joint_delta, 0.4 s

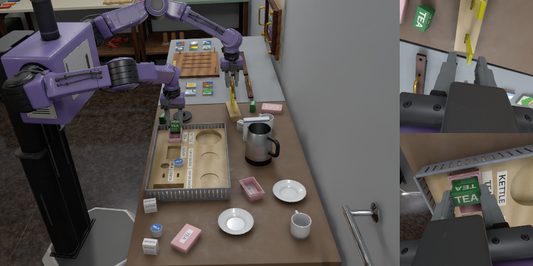R joints 98 -13 62 76 -53 -75 5, 411 141 94, 0 0 -100, 99 15 0, 40. L joints 112 30 20 56 -15 -71 -57, 621 408 138, 0 0 -100, -97 -26 0, 30. Torso joints 764. Base. Camera 769 -1174 937, -16 82 -56, 99 16 -5

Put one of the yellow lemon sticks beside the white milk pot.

R472485477478480526489499 L463496503485496528485500 B500500500
